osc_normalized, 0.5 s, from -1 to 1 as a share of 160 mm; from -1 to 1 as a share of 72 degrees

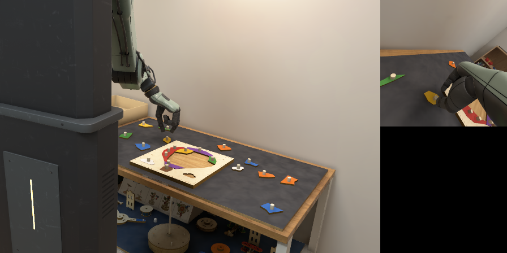R 688 104 67, -1 0 -100, 28 -96 0, 8, tips 20 37 149, 21 76 150, 8 52 89, -13 48 79. Base. Camera -655 -477 579, 89 32 -32, 36 -93 8

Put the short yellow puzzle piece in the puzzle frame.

[0.005, 0.011, -0.027, 0.003, -0.001, 0.004, 0.87, 0.000, 0.000, 0.000, 0.000, 0.000, 0.000, 0.000, 0.000, 0.000, 0.000, 0.000, 0.000, 0.000, 0.000, 0.000]
